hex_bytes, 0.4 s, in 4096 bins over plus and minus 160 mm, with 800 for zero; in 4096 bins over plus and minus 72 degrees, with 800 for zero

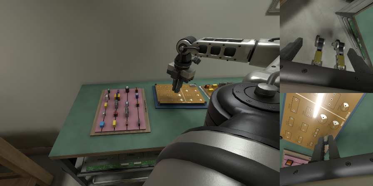R 177 365 470, -1 100 -1, 64 0 -77, 11. L -340 253 51, 0 100 0, 64 0 77, 110. Base. Head -50 40. Camera 1275, 0 64 77, 100 0 0

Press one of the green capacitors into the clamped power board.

D0390C80A8007FDB09FFF800800800800800800000800800800800800
